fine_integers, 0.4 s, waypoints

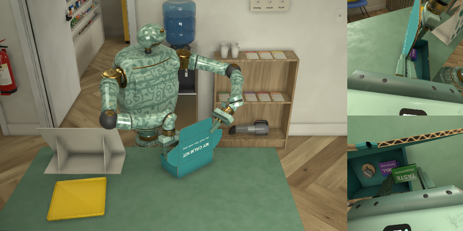R 439 -137 900, 10 -1 -99, 4 -100 1, 59. L 504 81 992, 0 -83 -55, -100 0 0, 2. Base. Camera 1693 -1036 2002, -70 52 -49, 60 80 -3
43948,-13741,90036,31258,570,1579,5936,50414,8058,99176,16256,-16266,8692,231,0,0,0

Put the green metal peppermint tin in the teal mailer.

43917,-7144,84653,31346,38,1591,5681,50392,8065,99142,16267,-16301,8645,28,-1,2,0
